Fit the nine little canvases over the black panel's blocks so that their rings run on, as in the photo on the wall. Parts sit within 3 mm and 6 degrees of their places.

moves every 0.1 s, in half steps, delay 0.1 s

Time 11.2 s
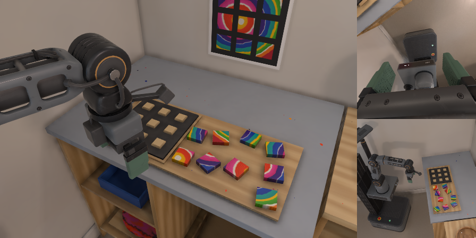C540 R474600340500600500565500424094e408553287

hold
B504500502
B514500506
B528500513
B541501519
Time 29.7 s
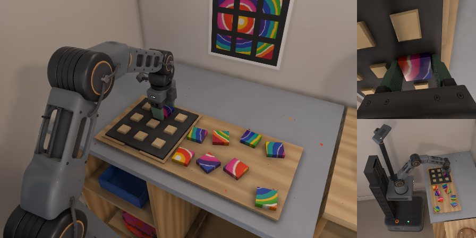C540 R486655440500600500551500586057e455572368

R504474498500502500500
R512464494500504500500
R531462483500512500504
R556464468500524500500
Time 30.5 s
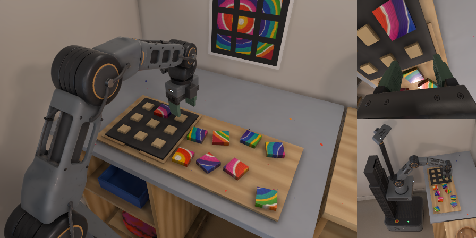C540 R506644428500600500573500568061e460569361

R609502438500544500500
R609500438500544500500
R609502438498544499500
R612502438498546499500
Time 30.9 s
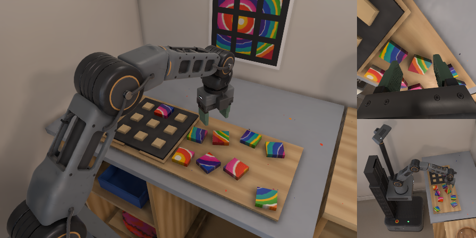C540 R530644415500600501592500540061e470571357

R611504439500544500500
R612506438500544500500
R605510440498542499500
R599510445498540499500
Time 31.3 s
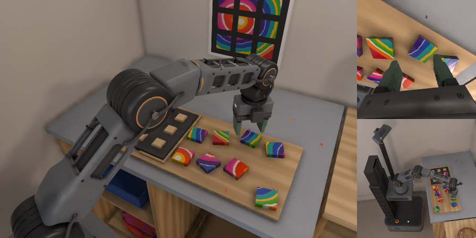C540 R554645401500600500600500508061e483579355

R580508456500534500500
R553506471501522498500
R530502485500512497500
R512500494
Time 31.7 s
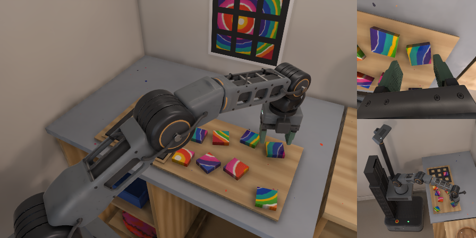C540 R569646392500600500599500486061e494591352

R503502500500500500500
hold
hold
R499512502
R499524502
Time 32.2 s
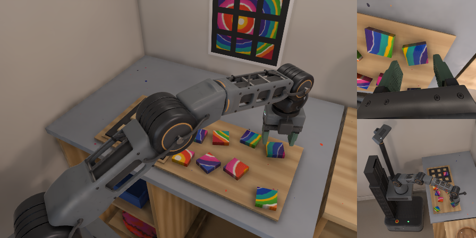C540 R570647392500600500599500485061e495592352

R500532500
R498534499
R500532500
R500526500
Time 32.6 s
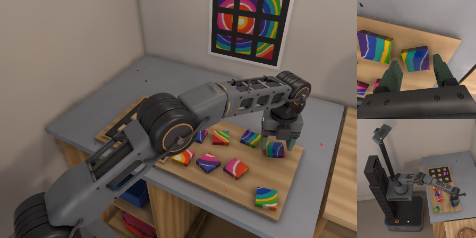C540 R569654392500600500599500486061e495593353

R500518500
R500508500500500500483
R500504500
hold
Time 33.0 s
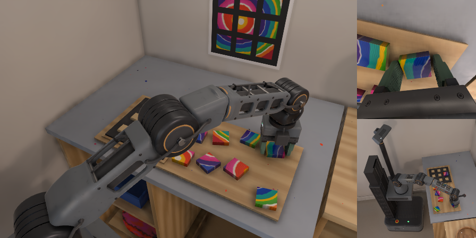C540 R569657392500600500599500486061e496594353

hold
R500498500
hold
hold
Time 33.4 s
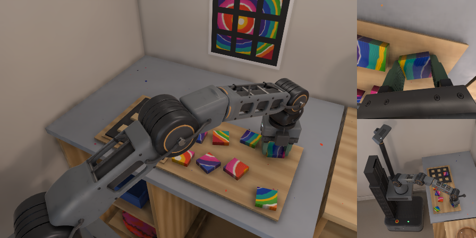C540 R569657392500600500599500486050e496594353

hold
R500498500500500500492
R500488500
R499474502
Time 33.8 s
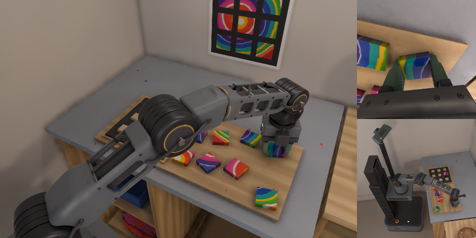C540 R569657392500600500599500486049e496594353

R492460501500498500500
R479452504500494500500
R454452510500486500500
R425458518500478500500
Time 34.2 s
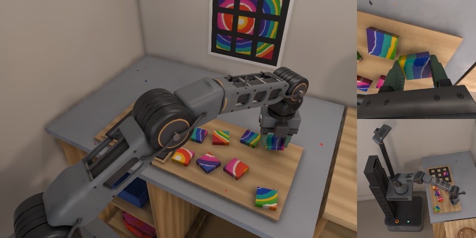C540 R565647393500600500600500491049e491586352

R402472522500472500500
R386488525499468502500
R383498526499466502500
R379500528500464500500
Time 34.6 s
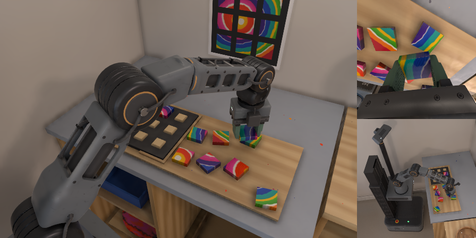C540 R545643398500600500599500510049e480574351

R381500526500464500500
R381500526499466502500
R381500526500466503500
R381500526500466503500
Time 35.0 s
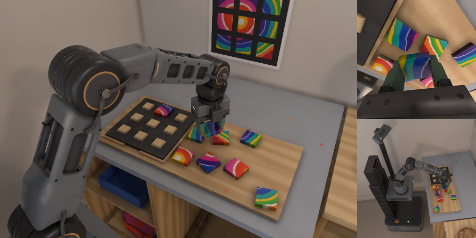C540 R519643404501600500593499536049e464564349

R382500527500466500500
R381500529500466500500
R382500527499464502500
R382502527500464503500
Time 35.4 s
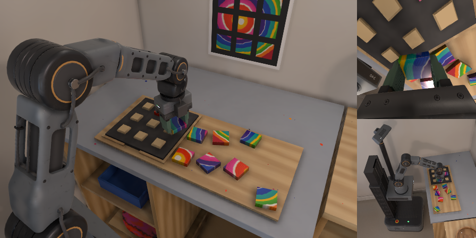C540 R493643410501600500581499559049e452558346

R384504528502466501500
R385506527500466500500
R391508526499468502500
R400510524500470503500
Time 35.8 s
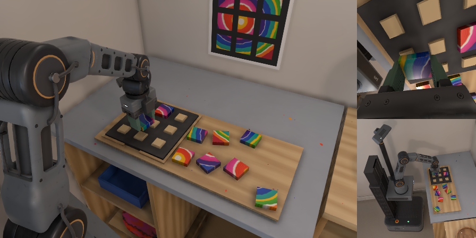C540 R465645416501600500561500579049e442556345

R428506520502478501500
R455502513500488500500
R479502507499494502500
hold
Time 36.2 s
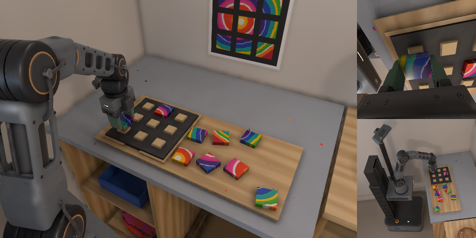C540 R454646419500600500551500586049e439556346

hold
hold
R500512500
R499524502
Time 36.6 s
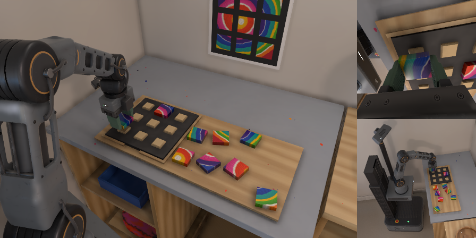C540 R454647419500600500551500586049e440557346

R499528502
R500524500
R500520500
R502516501
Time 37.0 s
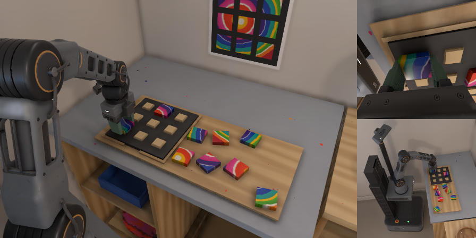C540 R454652419500600500551500586049e440558349

R500514500
R500512500
hold
hold
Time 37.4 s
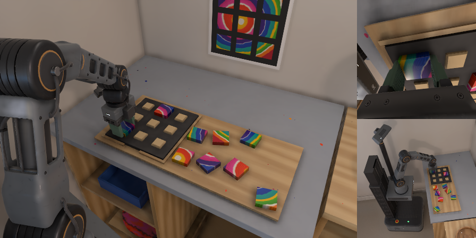C540 R454654420500600500551500586049e440558350

R500502500500500500510
R500502500500500500508
hold
hold
hold
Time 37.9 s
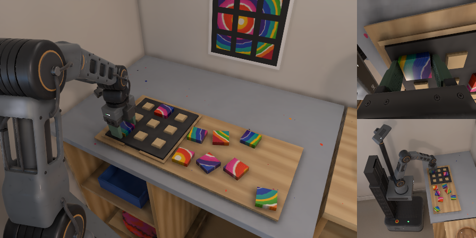C540 R454655420500600500551500586058e440558350

R500490500
R501480498
R508468496501502498500
R517462491500504500509
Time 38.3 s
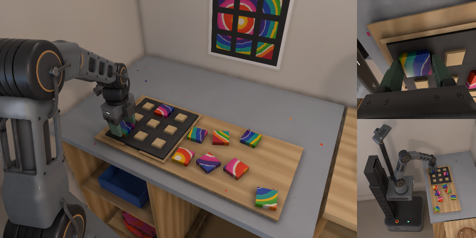C540 R454652419500600500551500586057e440558349

R540462478500508500500
R564468464500512500500
R583482453500514500500
R595494447500516500500
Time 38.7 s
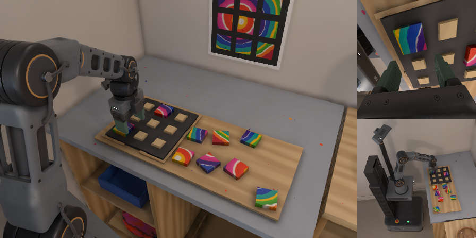C540 R465644413500600500557500582066e441555343

R601498442500518500500
R602500440500518500500
R601502442498518499500
R603504443498518499500
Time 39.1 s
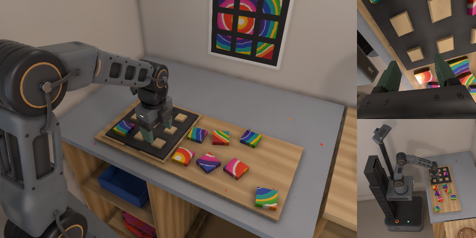C540 R486644401499600501567500574066e445555338

R604506442498518499500
R601508442498516499500
R596510446498516499500
R588510452500516500500
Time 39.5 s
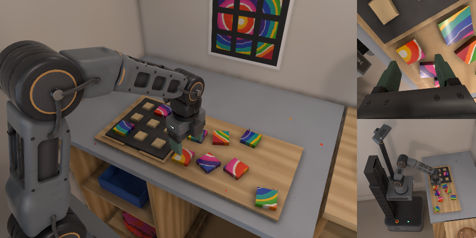C540 R508645388500600500576500565066e452556337

R563508465501512498500
R539504480500506497500
R519502489
hold
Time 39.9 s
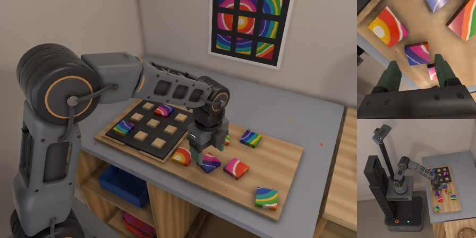C540 R520646381500600500581500559066e459558337

R500500500
hold
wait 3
R499500502
hold
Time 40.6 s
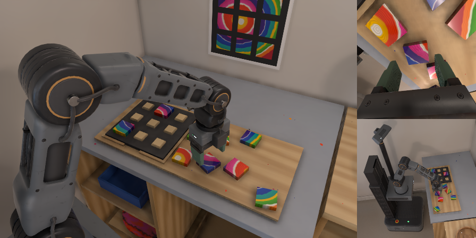C540 R520647382500600500581500559066e459558337

hold
hold
R500514500
R500526503
R500534503
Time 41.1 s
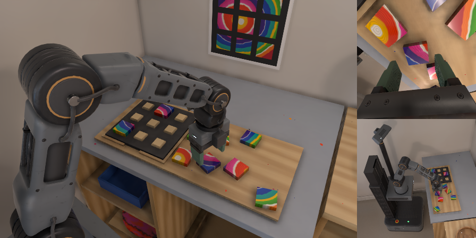C540 R520647382500600500581500559066e459558338

R500534500500502500500
R500530500
R500524500
R500516500
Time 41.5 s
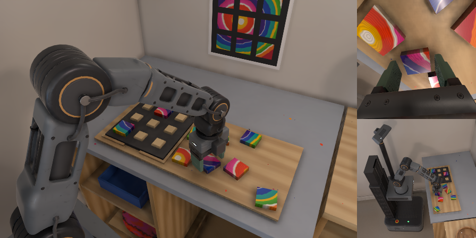C540 R520655382500600500581500558066e462559340

R500510500500500500478
R500504500
hold
hold
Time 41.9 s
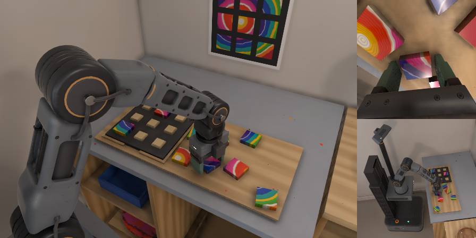C540 R520657382500600500581500558066e463560341

hold
hold
hold
hold
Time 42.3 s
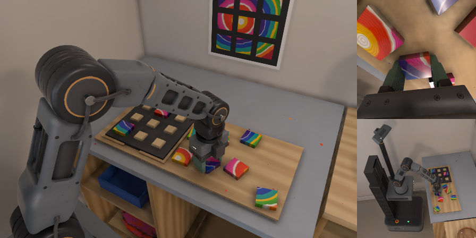C540 R520657382500600500581500558049e463560341

R500498500500500500492
R500488500
R500474500
R496460505500506500500
R490452513500514500500
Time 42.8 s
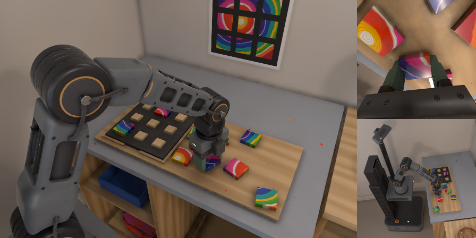C540 R520652382500600500582500557049e461559339

R478452531500536500500
R465458549499556502500
R454474563499574502500
R449490572502586501500
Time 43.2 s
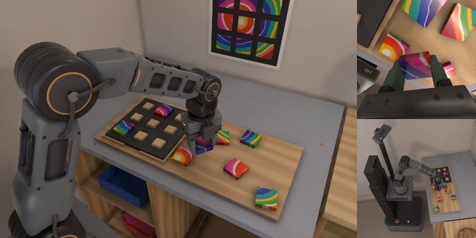C540 R513643392500600499598500522049e456558340

R445500577502590501500
R444500578500592500500
R444500575500592500500
R444500575502592501500
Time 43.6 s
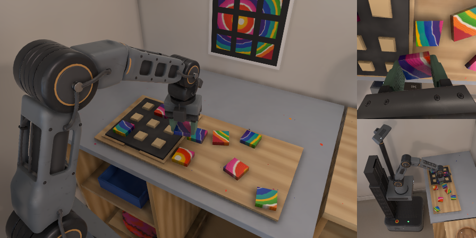C540 R501643409500600499590499456049e454559347

R445500577502592501500
R445502577500592500500
R444502578500594500500
R444502575500594500500
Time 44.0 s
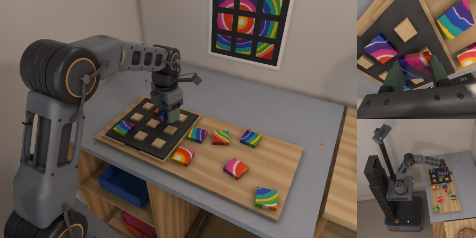C540 R489643425500600499541499409049e452563355

R445506577502592501500
R445508577502590501500
R449508572500586500500
R454508563500578500500
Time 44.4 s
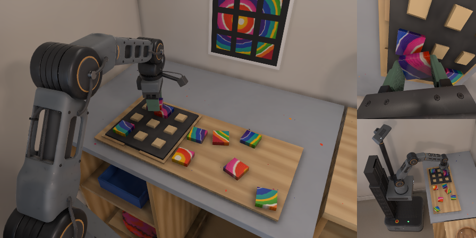C540 R478645440500600500484500401049e451567363

R466508547501558498500
R479504530501536498500
R490500513502518501500
R498500503
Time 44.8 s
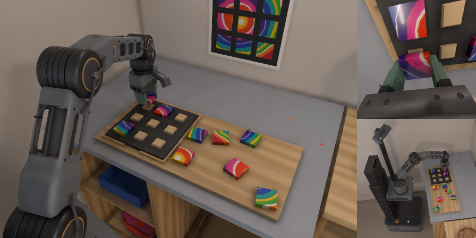C540 R472646449500600500448500414049e449572371

hold
hold
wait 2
R501512498
R501522498
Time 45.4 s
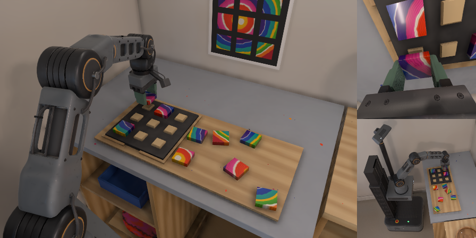C540 R472646449500600500448500414049e449572371

R501528498
R500526497
R501522498
R500516500
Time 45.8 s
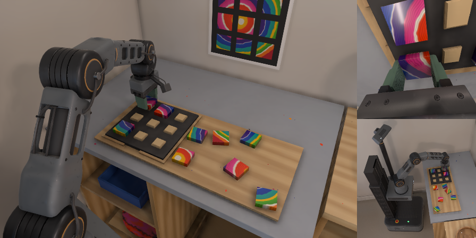C540 R472652448500600500448500414049e449574372

R500514500
R500512500
R500506500
R500504500
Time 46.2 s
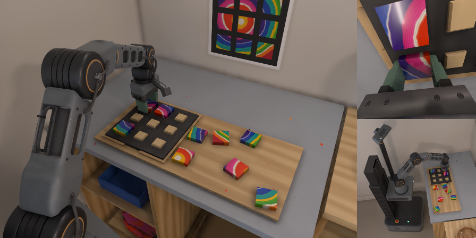C540 R472654449500600500448500414049e450574373

hold
hold
R500500500
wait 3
R500500500500500500510
R500500500500500500508
hold
hold
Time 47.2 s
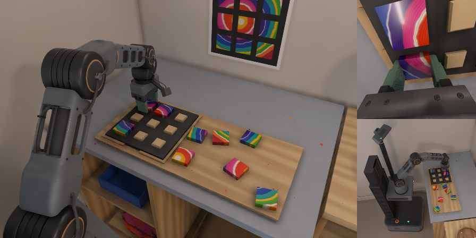C540 R472654449500600500448500414051e450574373

hold
hold
R500498500
R500490500
R504478498
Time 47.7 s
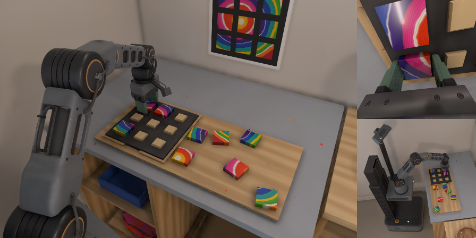C540 R472653449500600500448500414057e449574372

R509468492
R523464480500498500509
R545464459500496500500
R568470439500496500500
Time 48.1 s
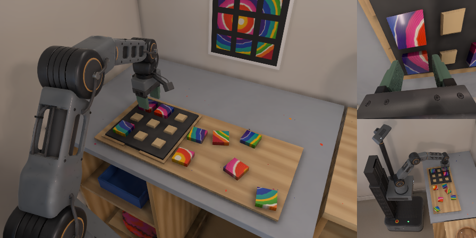C540 R477646444500600500449500414057e451570368

R586484425500496500500
R595498417498494499500
R596506413498494499500
R595508414500494500500
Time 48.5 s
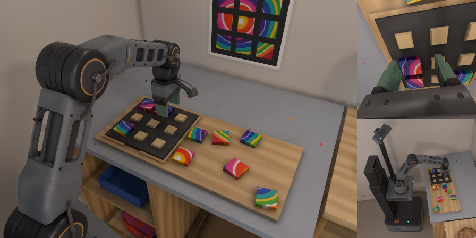C540 R494644429500600500452500412066e455566360

R589510422500496500500
R575508434498496499500
R551506454
R530504475500498500500
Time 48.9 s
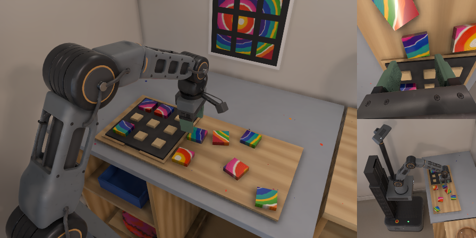C540 R512646412500600500455500410066e462564352

R513502490
hold
hold
hold
hold
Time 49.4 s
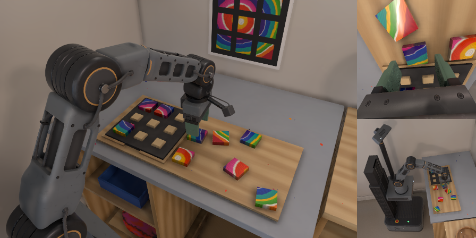C540 R514647411500600500456500410066e462564352

R499512502
R500526503
R500534503
R499534502
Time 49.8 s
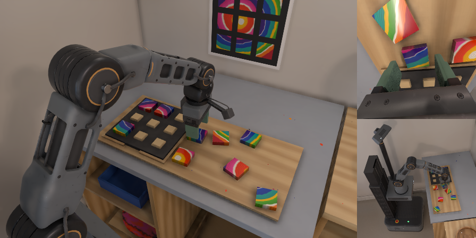C540 R514651411500600500456500410066e463565353

R498530499
R500524500
R500516500
R500510500500500500478
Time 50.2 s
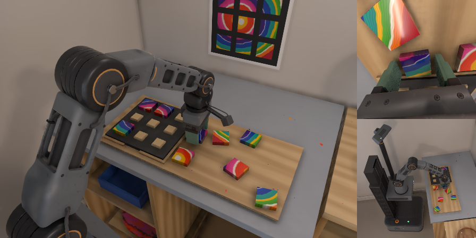C540 R514656411500600500456500410066e465567355

hold
hold
hold
hold
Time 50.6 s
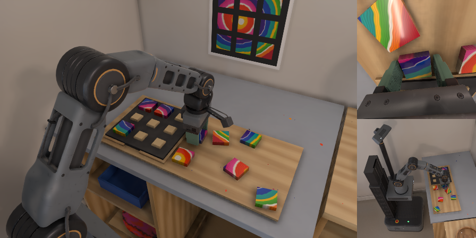C540 R514657411500600500456500410052e465567355

hold
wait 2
R500498500500500500492
R500488500
R500474500
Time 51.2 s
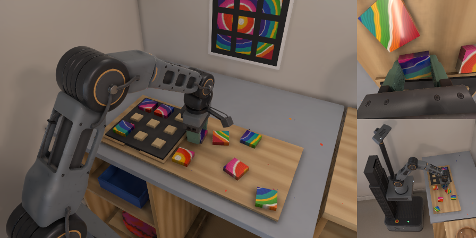C540 R514656411500600500456500410050e464567355

R496460499500494500500
R487452500500486500500
R467450500500470500500
R447458499500452500500
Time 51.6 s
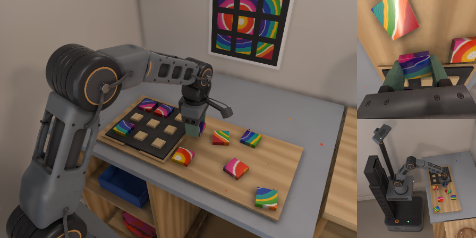C540 R512648411500600500463500407049e462564352

R430474499500434500500
R420490498500424500500
R417500499500422500500
R418504497500422500500
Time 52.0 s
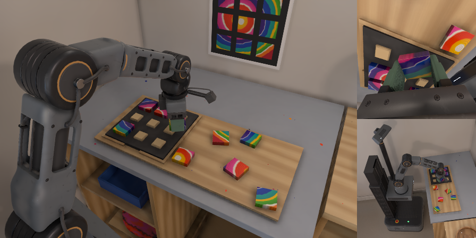C540 R496643411501600500512500401049e454559347

R418506497499422502500
R420506498499422502500
R423508498500426500500
R431508497500434500500
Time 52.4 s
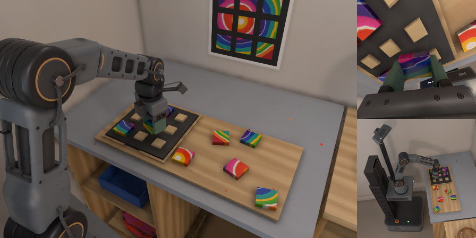C540 R479645411500600500565500424049e446556343

R450506499499452502500
R470504499499470502500
R487502500502486501500
R496500499
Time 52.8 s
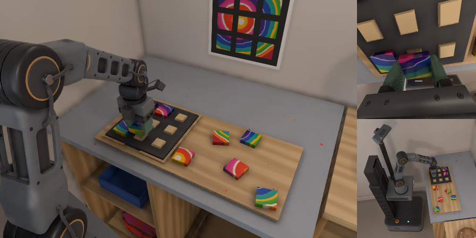C540 R469646411500600500586500449049e442555341

R500500500
hold
R500502500
R500512500
R499522502
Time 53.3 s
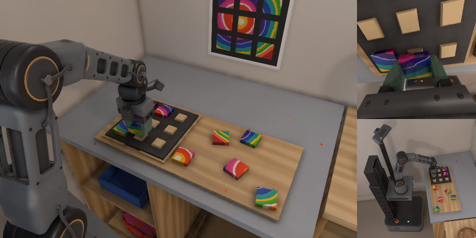C540 R469646411500600500586500448049e442555341

R500526500
R500524500
R500520500
R500516500
